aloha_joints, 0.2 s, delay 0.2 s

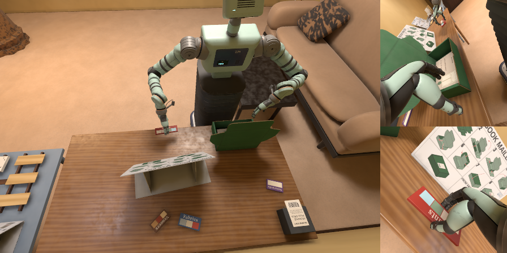R joints -8 48 13 120 70 -80 30, 390 -409 843, 0 0 -100, 100 10 0, 38, tips 13 15 104, 16 66 105, 3 66 105. L joints 22 56 -20 133 95 -85 12, 360 171 904, 1 0 -100, -39 92 -1, 75, tips 13 5 104, 18 -83 106, 3 -83 106. Torso joints 243. Base. Camera 977 -334 1769, -54 7 -84, 10 100 2
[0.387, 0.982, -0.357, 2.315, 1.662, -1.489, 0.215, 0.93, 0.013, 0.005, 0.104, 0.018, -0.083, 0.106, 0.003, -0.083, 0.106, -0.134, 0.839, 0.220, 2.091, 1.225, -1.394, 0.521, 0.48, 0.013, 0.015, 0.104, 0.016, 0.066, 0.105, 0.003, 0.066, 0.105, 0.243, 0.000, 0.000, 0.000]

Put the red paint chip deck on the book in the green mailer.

[0.386, 0.981, -0.358, 2.313, 1.661, -1.489, 0.213, 0.92, 0.013, 0.005, 0.104, 0.018, -0.082, 0.106, 0.003, -0.083, 0.105, -0.070, 0.861, 0.138, 2.126, 1.285, -1.415, 0.466, 0.30, 0.015, 0.056, 0.087, 0.017, 0.038, 0.096, 0.004, 0.049, 0.100, 0.243, 0.000, 0.000, 0.000]
